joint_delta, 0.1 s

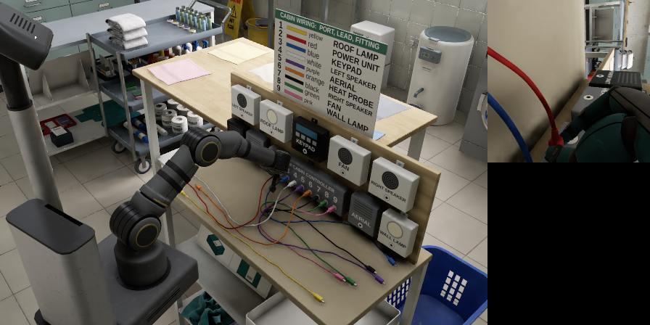R joints 12 50 -7 77 -105 -48 18, 654 -59 69, 63 -11 -77, 17 99 0, 0, tips 16 31 104, 14 49 105, 6 37 53. Torso joints 573. Base. Camera -546 -762 1054, 68 48 -56, 57 -82 -1

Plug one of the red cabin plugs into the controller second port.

R503525494455483476510500t500528486i505474485m500500501 B500500500
